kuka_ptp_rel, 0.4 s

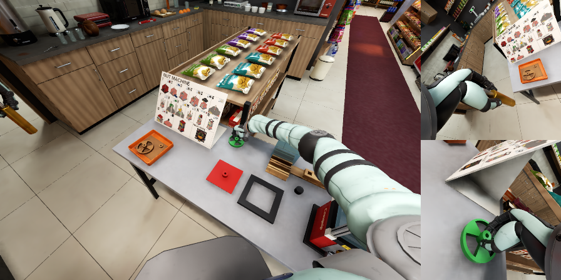R joints 61 39 -79 38 117 -30 -22, 634 -287 31, 0 0 -100, 91 42 0, 14, tips 12 24 104, 18 52 105, 4 49 105. L joints 85 98 -68 98 122 -72 27, 501 399 432, 0 0 -100, -97 26 0, 12, tips 13 -26 105, 18 -52 105, 3 -49 105. Torso joints 303. Base. Head -12 45. Camera 108 -16 670, 64 -15 -75, -21 -98 2

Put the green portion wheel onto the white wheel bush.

R: PTP_REL {A1 7.24, A2 8.74, A3 -9.91, A4 14.71, A5 -2.17, A6 1.65, A7 12.39}
R: GRIP(0.0)
R: SET_thumb({thumb_x -0.2, thumb_y 3.1, thumb_z -1.4})
R: SET_index({index_x -0.1, index_y -3.8, index_z -1.0})
R: SET_middle({middle_x -0.1, middle_y -2.3, middle_z -1.0})
L: PTP_REL {A1 -0.12, A2 0.01, A3 -0.05, A4 0.03, A5 -0.07, A6 0.17, A7 -0.08}
L: GRIP(0.0)
